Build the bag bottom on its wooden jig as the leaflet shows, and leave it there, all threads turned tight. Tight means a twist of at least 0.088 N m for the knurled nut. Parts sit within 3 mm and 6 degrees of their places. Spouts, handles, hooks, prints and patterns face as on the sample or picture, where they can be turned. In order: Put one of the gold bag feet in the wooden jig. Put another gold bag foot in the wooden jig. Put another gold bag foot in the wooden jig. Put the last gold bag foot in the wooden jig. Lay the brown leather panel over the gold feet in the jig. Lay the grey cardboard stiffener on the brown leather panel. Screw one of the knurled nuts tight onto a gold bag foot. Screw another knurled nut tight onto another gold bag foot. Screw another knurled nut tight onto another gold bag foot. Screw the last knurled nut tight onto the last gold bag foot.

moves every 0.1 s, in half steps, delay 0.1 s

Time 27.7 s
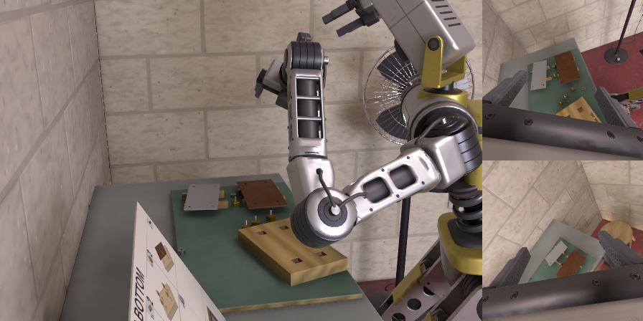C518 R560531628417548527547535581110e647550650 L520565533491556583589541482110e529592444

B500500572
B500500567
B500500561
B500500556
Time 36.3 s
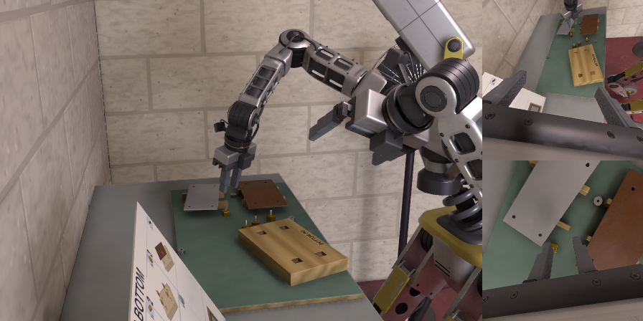C518 R487631579481596522564494577032e533544619 L538565452457556571589541521110e600595404

R498500494498464494500
R498500494498462494500
R500500493497462492500
R500500493497464492500
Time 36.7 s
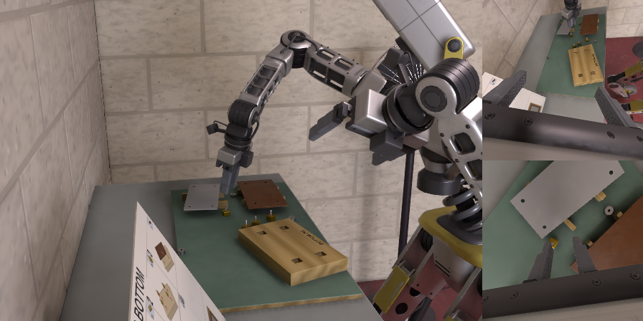C518 R487631578480597516539493592032e535545622 L538565452457556571589541521110e600595404

R498502494498464494500
R498502494498464494500
R500500493497464492500e503514515
R500500493497464492500
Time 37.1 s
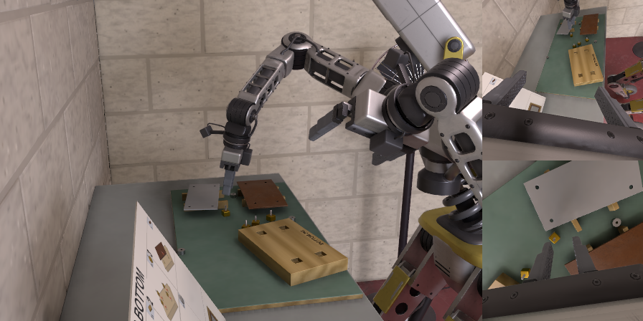C518 R487631576482598509516493599032e535546624 L538565452457556571589541521110e600595404

R501502494498464494500
R501500494497462495500
R500500493497462492500e502494499
R498502494497464492500
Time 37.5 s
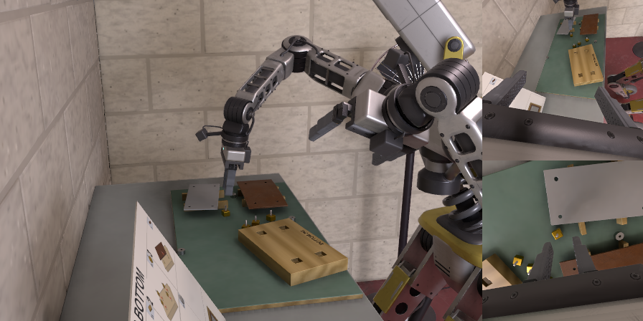C518 R487631575486599502484496599032e536549626 L538565452457556571589541521110e600595404

R498502494498464494500
R502506496498464494500
R502512496498466494500e495502493
R500524497498478497500e492496486
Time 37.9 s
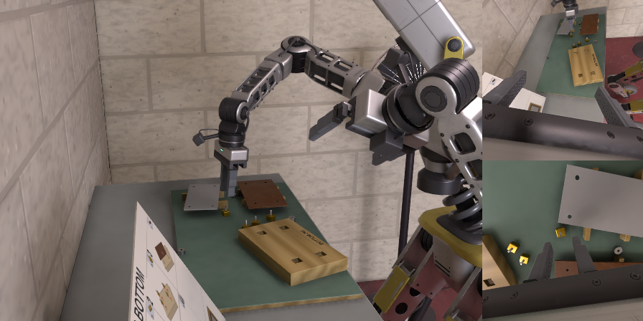C518 R487632574491600497457499590032e535549626 L538565452457556571589541521110e600595404

R500528497499490498500
R500520500
hold
hold
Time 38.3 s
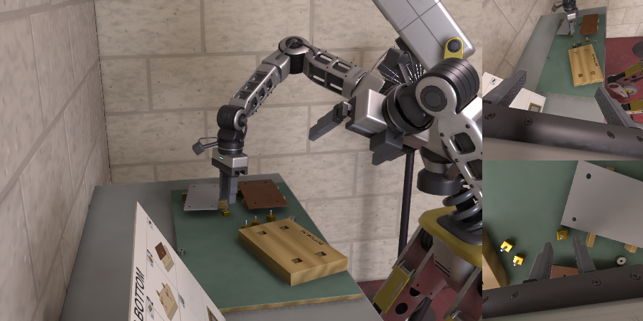C518 R487637573493600496451500587032e534549624 L538565452457556571589541521110e600595404

hold
R502502499500510500500
R502506499500520500500
R502514499500518500500
R500520500500510500500
